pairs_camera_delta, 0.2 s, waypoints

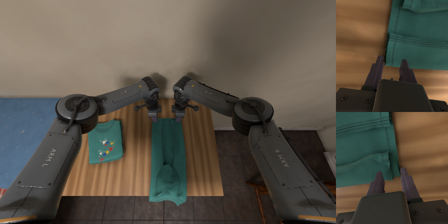R 61 34 823, -5 53 85, -1 -85 53, 34. L -79 34 823, 5 53 85, -1 85 -53, 34. Base. Head 0 66. Camera 816, 0 -41 -91

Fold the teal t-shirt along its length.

R: position x=+0 y=+8 z=+16 rotation rx=-0.4 ry=+0.0 rz=+0.0 | L: position x=+0 y=+9 z=+16 rotation rx=+0.0 ry=+0.0 rz=+0.0 | base forward=+0 left=+0 turn_left=+0.0
